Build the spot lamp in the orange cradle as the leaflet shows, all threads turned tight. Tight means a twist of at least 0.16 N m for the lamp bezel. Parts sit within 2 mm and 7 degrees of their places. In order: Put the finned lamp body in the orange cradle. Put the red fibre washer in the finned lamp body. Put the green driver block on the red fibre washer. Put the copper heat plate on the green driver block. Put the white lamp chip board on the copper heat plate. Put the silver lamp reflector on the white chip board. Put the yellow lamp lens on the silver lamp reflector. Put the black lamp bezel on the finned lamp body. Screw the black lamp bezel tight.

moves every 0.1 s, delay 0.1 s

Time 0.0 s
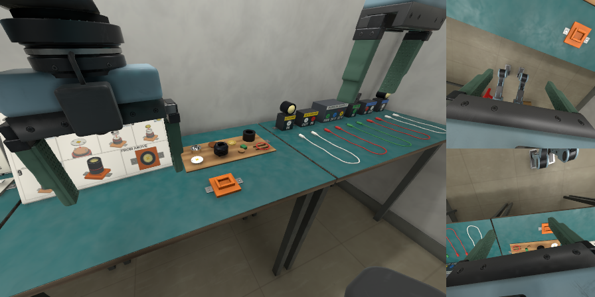C533 R558517316500600500411500454110e615484268 L472538289500600499589500546110e414504243

hold
R498503504500498500500 L500495500
R495507511500495500500 L500486500
R490514521500491500500 L500474500
R486521530500487501500 L500467500
R488519526500489501500 L500477500
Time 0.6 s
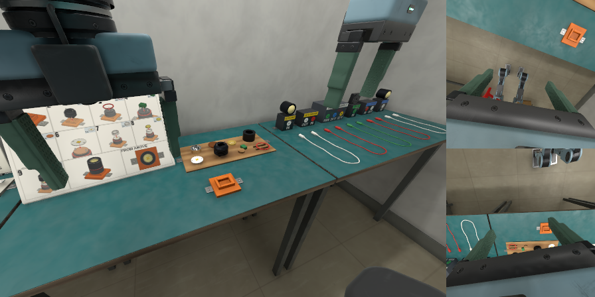C533 R555521323500600500417500445110e613485273 L472530289500600499589500546110e416501243

R495509512 L500492500
R499501502501499500500
hold
R500500499
hold
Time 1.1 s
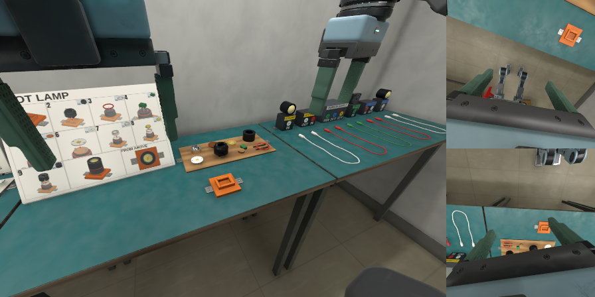C533 R553525328500600500421500439110e610486278 L472525289500600499589500547110e418499242

hold
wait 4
Le499509506
Le499516512
Le500518513
hold
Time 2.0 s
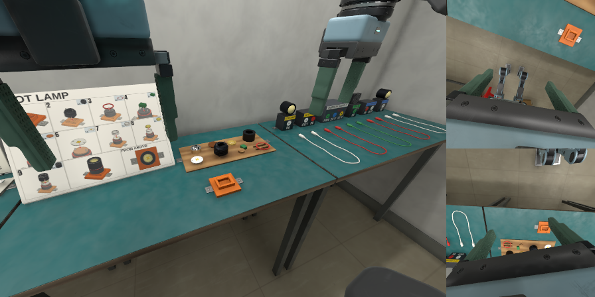C533 R553525328500600500421500439110e611486278 L472525289500600499589500547110e418502245

hold
hold
hold
hold
B502500501
B512501504
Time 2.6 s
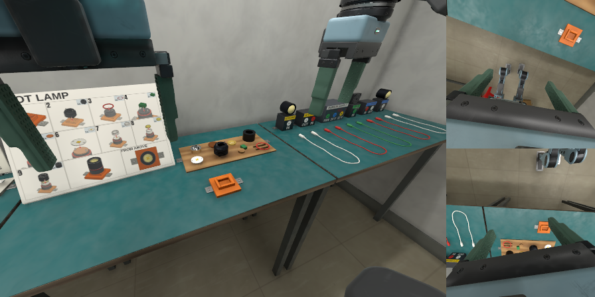C533 R553525328500600500421500439110e611486278 L472526289500600499589500547110e418505246

B527503510
B542505515
B551506518
B556506520
B554505520
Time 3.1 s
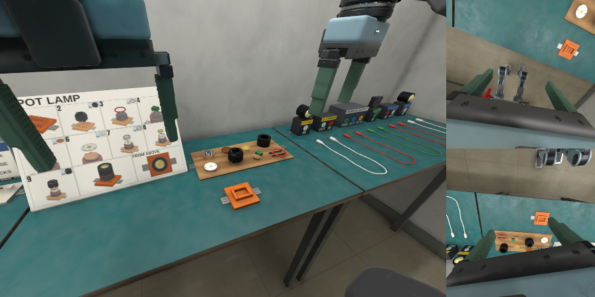C533 R553525328500600500421500439110e611486278 L472526289500600499589500547110e418505246

B548505517
L501500499 B537504513
B522502508
hold
hold
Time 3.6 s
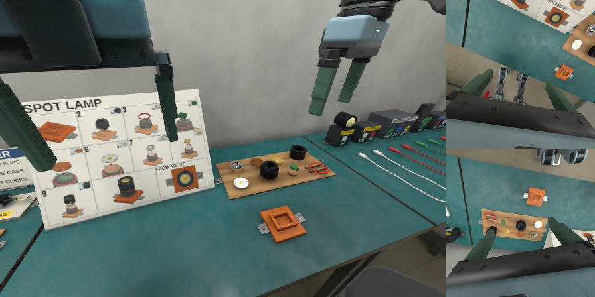C533 R553525327500600500421500439110e611486277 L472526289500600499589500546110e419505246

hold
hold
hold
hold
hold
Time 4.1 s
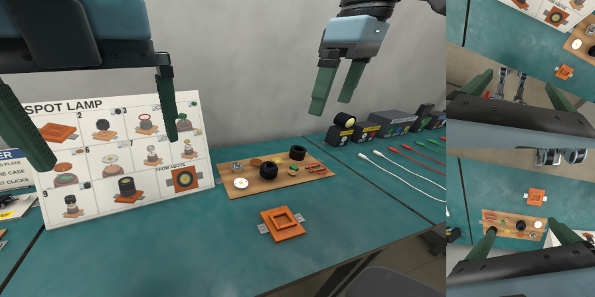C533 R553525328500600500421500439110e611486278 L472526289500600499589500546110e418505246

R500500500
hold
hold
R499503502500497500464
R498507504500494500500
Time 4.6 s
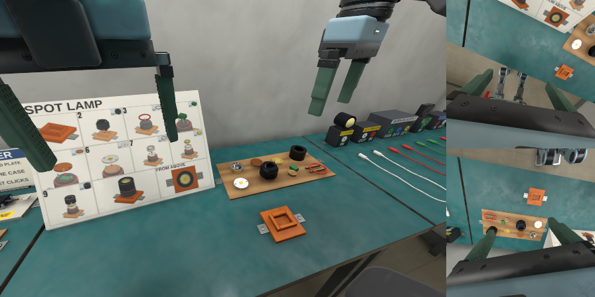C533 R553525328500600500421500439110e610486278 L472526289500600499589500547110e418505246

R496513508500489500500
R495517511500485500500
R494519513500483500500
R494520513500483500500
R494520513500483500500
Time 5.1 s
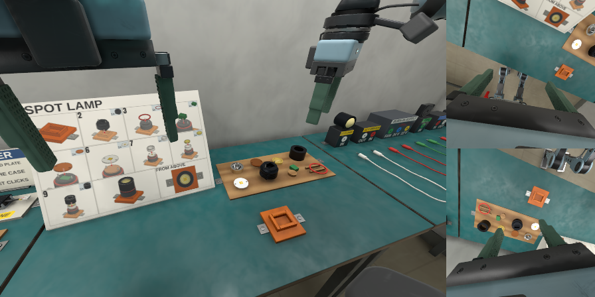C533 R551532332500600500436500423074e610489284 L472526289500600499589500547110e418505246

R493520513500482500500
R494520513500482500500
R494520513501483500500
R494520513501483500500
R493520513500482500500
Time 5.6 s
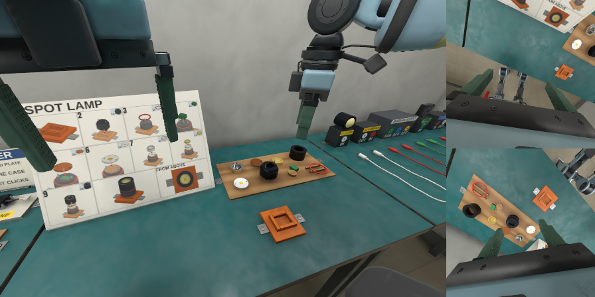C533 R548544340500600500465500406074e608494291 L472526289500600499589500547110e418505246

R493520513500482500500
R493520513500483501500
R494520513500483501500
R494520513500482500500
R494520513501482500500
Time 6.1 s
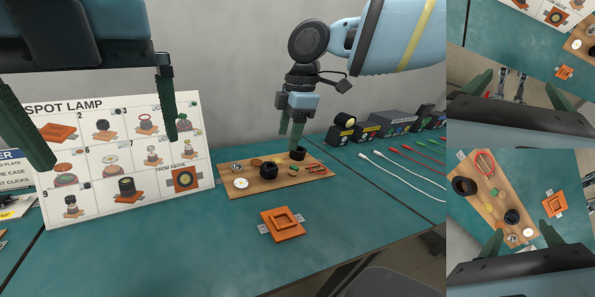C533 R544555347500600499499499400074e604499299 L472526289500600499589500547110e418505246

R494521513501483500500
R494522512500483500500
R494523510500483500500
R496525508501483500500
R498525506501484500500
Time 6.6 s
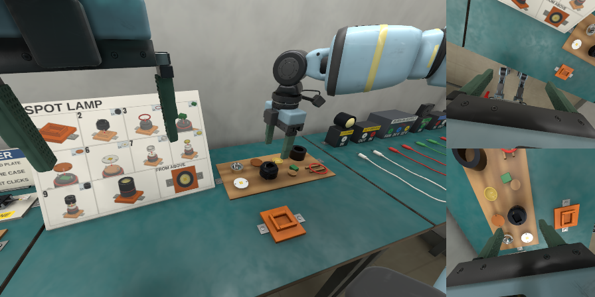C533 R541567353500600499532499405074e600504305 L472526289500600499589500547110e418505246

R499520503500488500500
R499513501500492501500
R499507500500496501500
R500502500500499500500
hold
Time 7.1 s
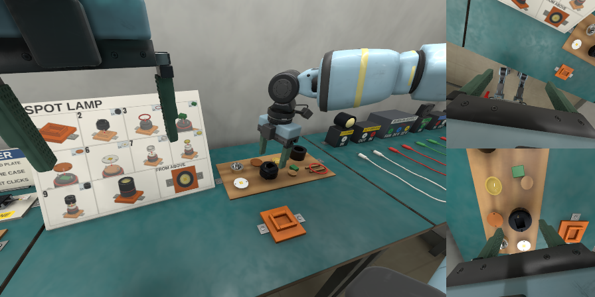C533 R540576355500600500550500414074e600508308 L472526289500600499589500546110e418505246

hold
hold
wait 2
R500506501
R499513501
R499522500
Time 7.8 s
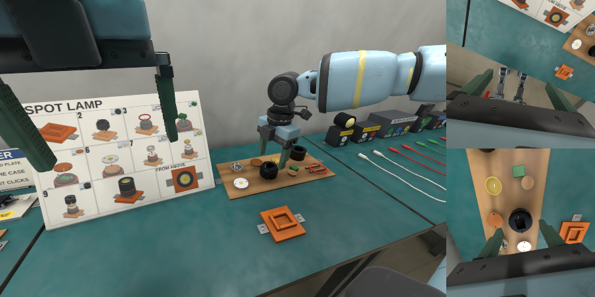C533 R540578355500600500550500413074e600508308 L472526289500600499589500547110e418505246

R500527500
R501523500
R500515500
R499507500
R500502500
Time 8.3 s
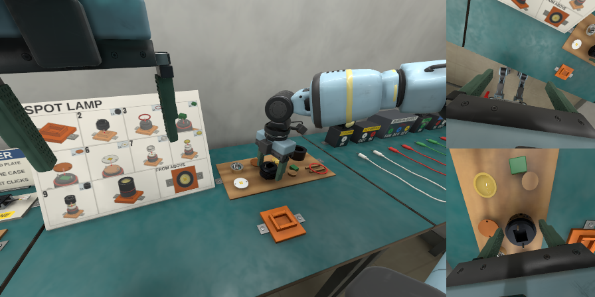C533 R540589355500600500550500413074e599512310 L472526289500600499589500547110e418505246

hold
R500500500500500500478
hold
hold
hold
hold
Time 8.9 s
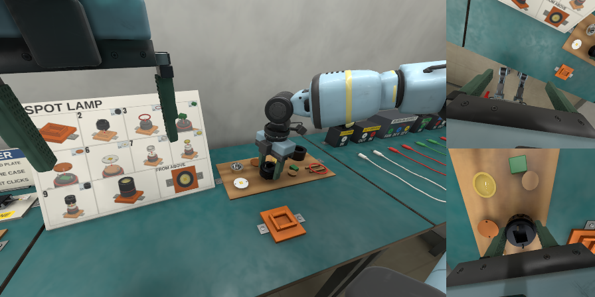C533 R540589355500600500550500413058e599512310 L472526289500600499589500547110e418505246

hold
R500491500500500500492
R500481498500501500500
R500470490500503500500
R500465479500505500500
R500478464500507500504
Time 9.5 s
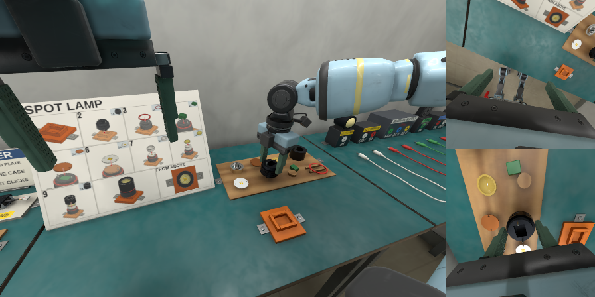C533 R540579352500600500547500412058e600509308 L472526289500600499589500547110e418505246

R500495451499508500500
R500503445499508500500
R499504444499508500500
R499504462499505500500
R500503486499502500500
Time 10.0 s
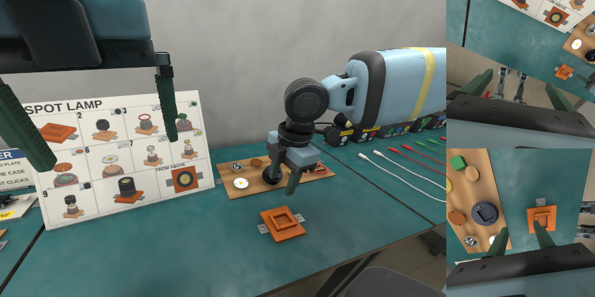C533 R539577326500600501534501406052e610506300 L472526289500600499589500547110e418505247

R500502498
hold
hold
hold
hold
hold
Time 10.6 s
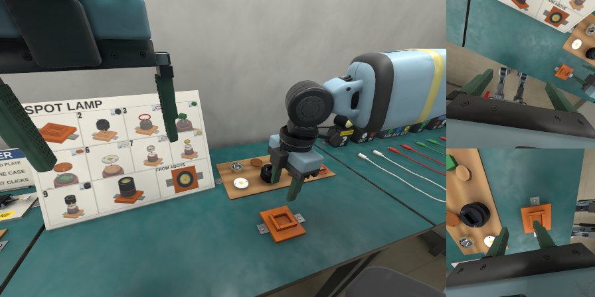C533 R539577325500600500534500406052e611506299 L472526289500600499589500547110e418505246

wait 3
R500499501500500500522
R500494504
R500490511
R500492527
R500497541
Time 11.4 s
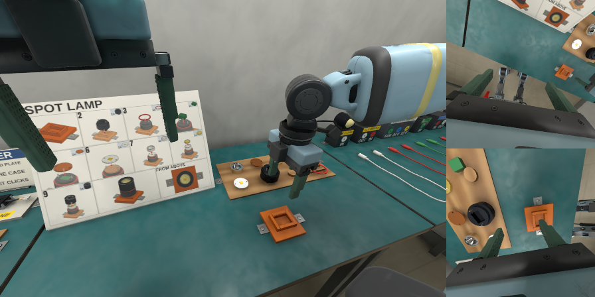C533 R539574329500600500534500406074e610505299 L472526289500600499589500547110e418505247

R501500548
R501501547
R500504535501500500500
R499506521
R500504509
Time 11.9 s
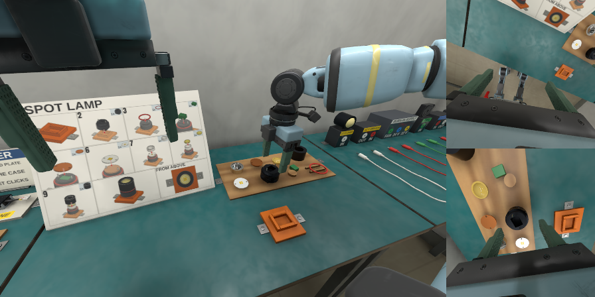C533 R540575350500600499533499406074e602506305 L472526289500600499589500547110e418505246

hold
hold
R500500500
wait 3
R500506500
R500513500
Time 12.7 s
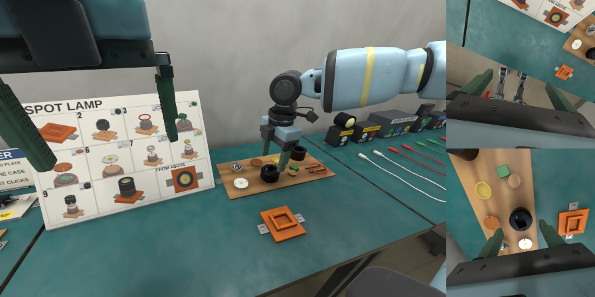C533 R540576352500600500534500406074e601507306 L472526289500600499589500547110e418505246

R500522500
R500527500
R500524500
R500516500
R500507499
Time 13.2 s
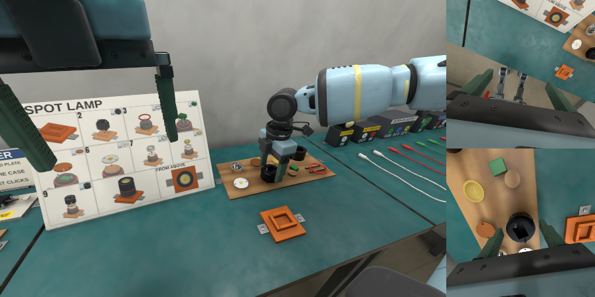C533 R540587352500600500534500406074e600510309 L472526289500600499589500547110e418505246

R500502500
hold
R500500500500500500478
R500499500
hold
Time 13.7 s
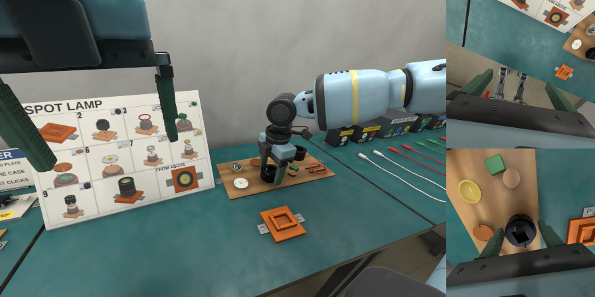C533 R540589351500600500534500406063e600511309 L472526289500600499589500547110e418505246

hold
hold
R500500500500500500492
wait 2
R500492500500501500500
R500482499
R499470492500503500500
R500465483500506500500
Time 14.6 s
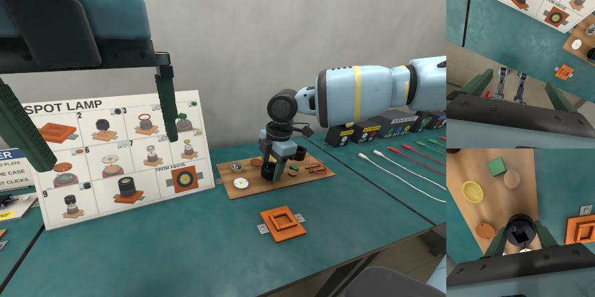C533 R540585351500600500533500406057e601510308 L472526289500600499589500547110e418505246

R500477468500508500500
R500494454500510499500
R500502448499510499500
R499503447499510500500
R499506449499510500500
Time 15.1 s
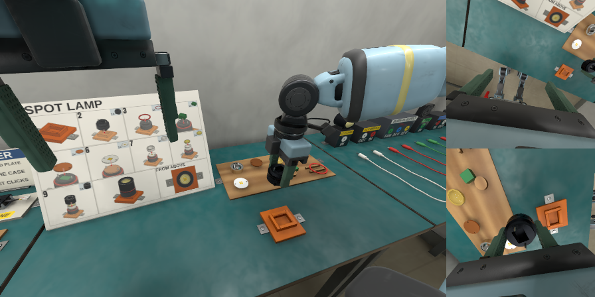C533 R539576333500600501518501402057e608504301 L472526289500600499589500547110e418505246

R499509454499509500500
R500512469499506500500
R500514485500503500500
R500510495
hold
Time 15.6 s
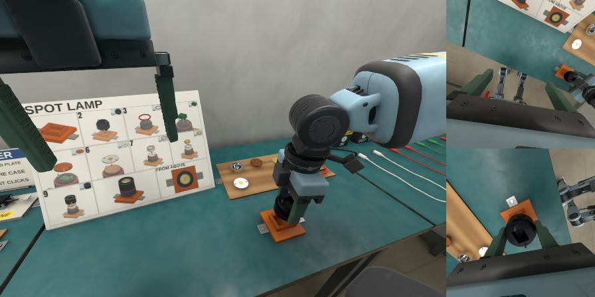C533 R539582313500600500504500400057e611503297 L472526289500600499589500547110e418505246

hold
hold
hold
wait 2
R499504500
R498508501
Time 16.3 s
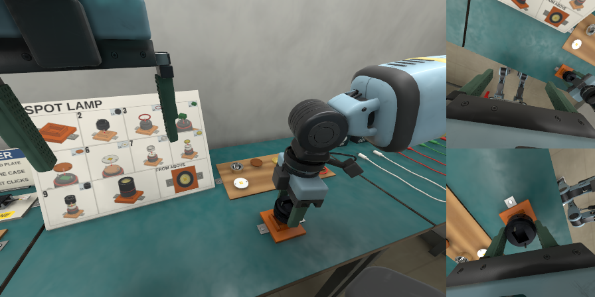C533 R539583313500600501504501400057e611504298 L472526289500600499589500546110e418505246

R498509501
R499508500
R500507500
R500505500
R500503500
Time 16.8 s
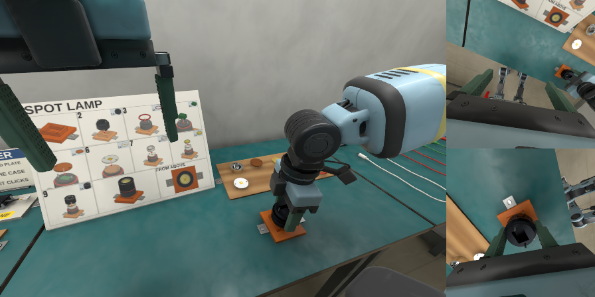C533 R538587313500600500504500400057e609504299 L472526289500600499589500547110e418505246

hold
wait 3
R500500500500501500513
hold
hold
hold
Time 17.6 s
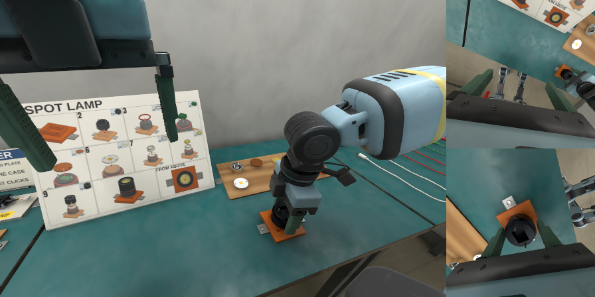C533 R538588313500600501503501400070e609504300 L472526289500600499589500547110e418505246

hold
hold
R500492500
R501482500
R503469503500499500500
R507462508
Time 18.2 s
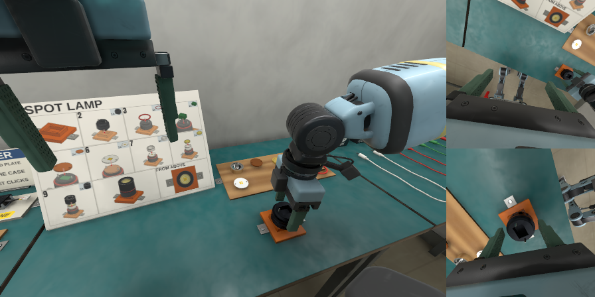C533 R539582313500600500504500400070e610504298 L472526289500600499589500547110e418505246

R518474520500497500500
R529492532500496500500
R535503538500496500500
R536506539500495500500
R535506539500495500500
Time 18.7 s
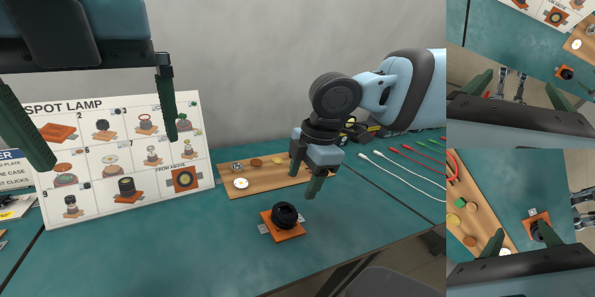C533 R552574327500600500510500400070e620510293 L472526289500600499589500546110e418505246

R535506539500495499500
R536506540501495499500
R536506540501496500500
R536506539501496500500
R535507539501495499500
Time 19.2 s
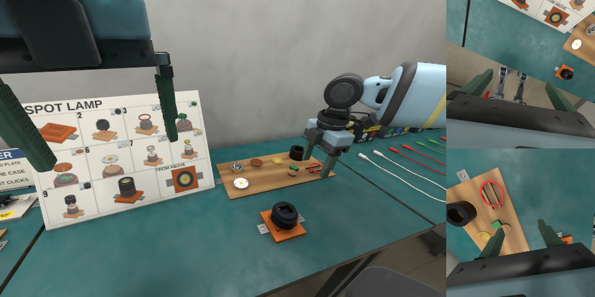C533 R572577348499600499518500402070e626520293 L472526289500600499589500547110e418505246

R532513536501495499500
R528520531501495499500
R518522520501496499500
R507518509
R501510502501499500500
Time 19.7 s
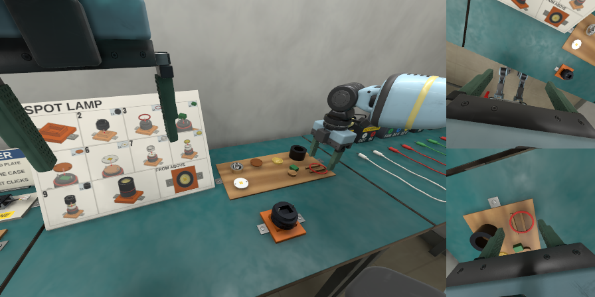C533 R586586363500600500527500404070e624523296 L472526289500600499589500547110e418505246

R500504500
hold
hold
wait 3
R499504498
R499507496
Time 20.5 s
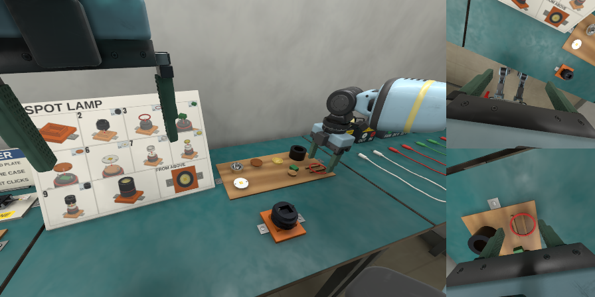C533 R586588363500600500527501404070e624524297 L472526289500600499589500547110e418505246

R500509497
R500508499
R500506499
hold
hold
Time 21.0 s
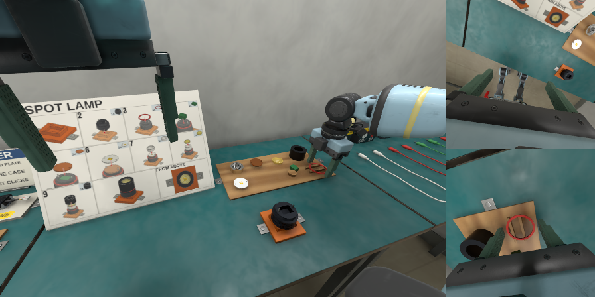C533 R586591362500600500527500404070e625525296 L472526289500600499589500547110e418505246

R500499500500500500484
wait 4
R500500500500500500496
hold
hold
R500492500
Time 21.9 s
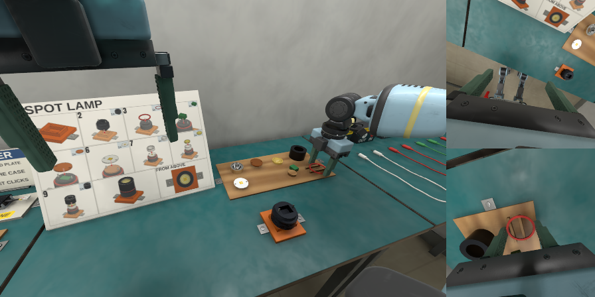C533 R586591362500600500527500404057e625525296 L472526289500600499589500547110e418505246

R498482499
R491472491
R483469481
R474477471
R467489464499500500500
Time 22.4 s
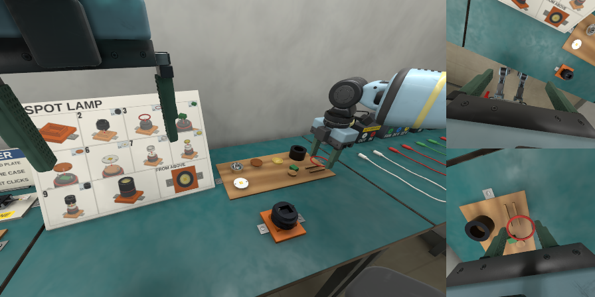C533 R580579357500600501527501404057e626523294 L472526289500600499589500547110e418505246

R463495461
R463495460499500500500
R463495460
R462495460
R462495460
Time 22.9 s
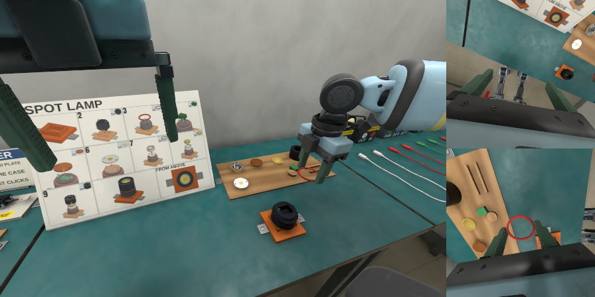C533 R560576336501600501527500404057e625518293 L472526289500600499589500547110e418505246

R463495460
R464496461
R466499464
R475505474
R486511486
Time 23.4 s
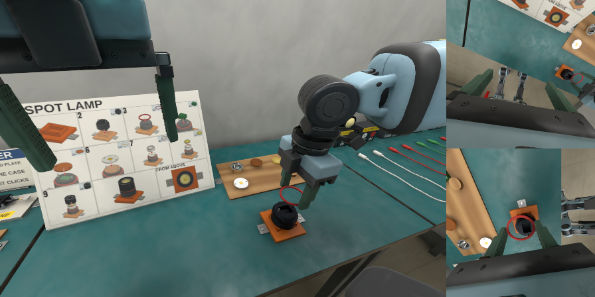C533 R541574315501600501527501404057e615504295 L472526289500600499589500547110e418505246

R494508495
R498503499
hold
hold
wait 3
R501506500
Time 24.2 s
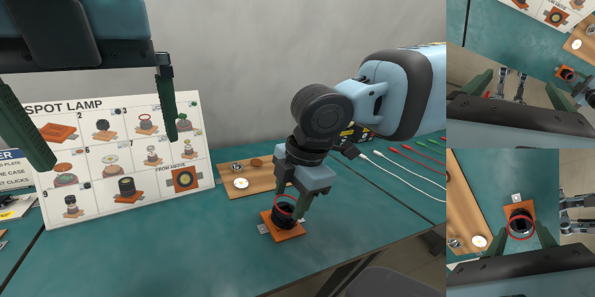C533 R538576313500600500527500404057e611503296 L472526289500600499589500546110e418505246

R501511500
R500512500
R500509500
R500508500
R500507500
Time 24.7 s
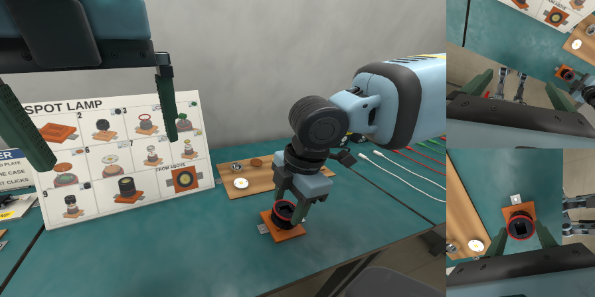C533 R539581313500600500527500404057e611504297 L472526289500600499589500547110e418505246

R500504500
hold
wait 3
R500500500499500500510
R500500500499500500509
R500500500500500500500
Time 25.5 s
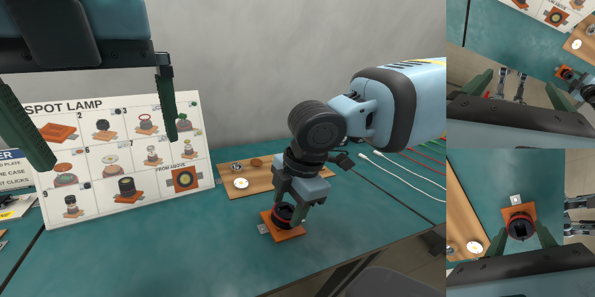C533 R539583313500600500527500404057e611504298 L472526289500600499589500547110e418505246

hold
hold
hold
R500492500
R501483501500501500500
R504477508500505500500
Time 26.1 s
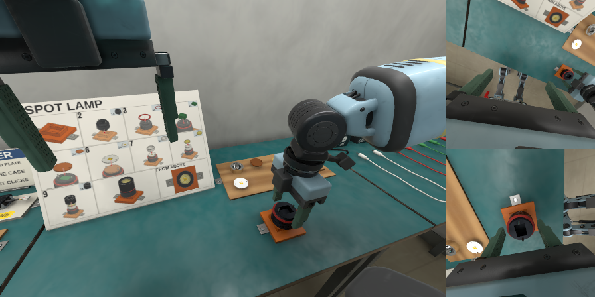C533 R539582313500600500527500404066e611504298 L472526289500600499589500547110e418505246

R508477516500511500500
R511487522500515500500
R512498525500517500500
R513503526500517500500
R513504526500518499467
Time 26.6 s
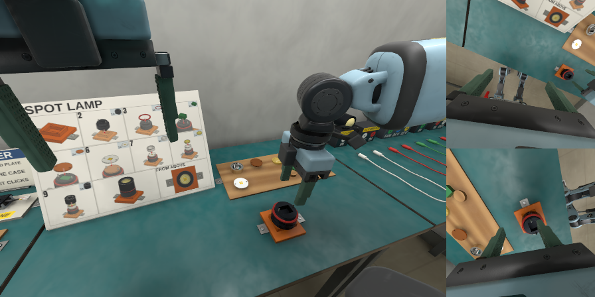C533 R543573322499600500506500400066e614504295 L472526289500600499589500546110e418505246

R513504525500518499500
R513503525500518500500
R513503526500518500500
R513504526500518500500
R513504526501518500500
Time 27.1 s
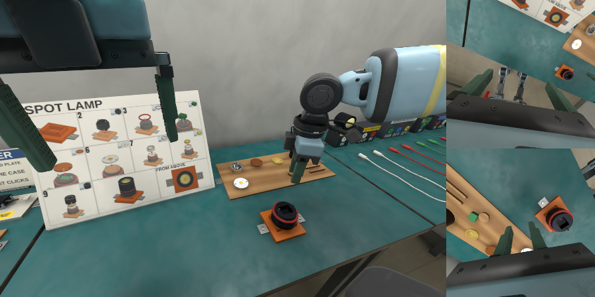C533 R551575336500600499472499404033e615506296 L472526289500600499589500547110e418505246

R513503526501518500500
R513503526500517500500
R513504526500517500500
R512504526500518500500
R512503525500518500500
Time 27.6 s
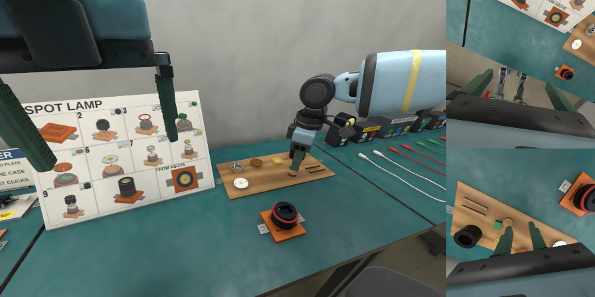C533 R558578350500600500442500419033e613507298 L472526289500600499589500547110e418505246

R512506524501518500500
R511509521501518500500
R509513517500517500500
R506516513500516500500
R503516507500512500500
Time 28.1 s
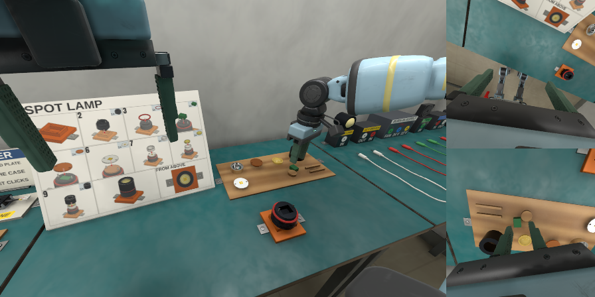C533 R564582362500600500418500443033e609508302 L472526289500600499589500547110e418505246

R501512503500508500500
R501506501
hold
hold
hold
hold
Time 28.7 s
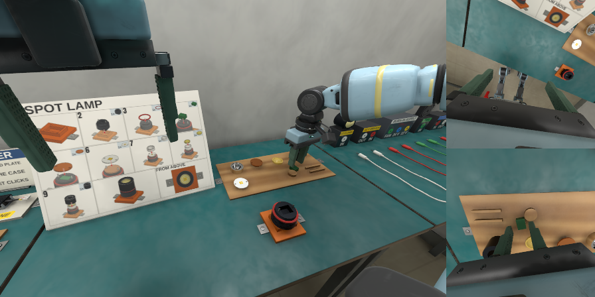C533 R565587364500600500411500454033e608510304 L472526289500600499589500547110e418505246

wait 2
R500504499500502500500
R499508499500503500500
R499510499
R500509500
R500505500
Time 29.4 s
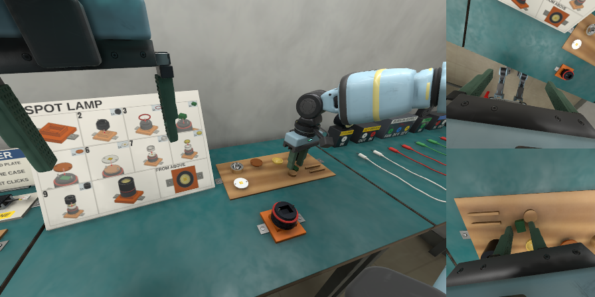C533 R565590364500600500410500456033e608510304 L472526289500600499589500547110e418505246

hold
R500500500500500500483
R500500500
hold
hold
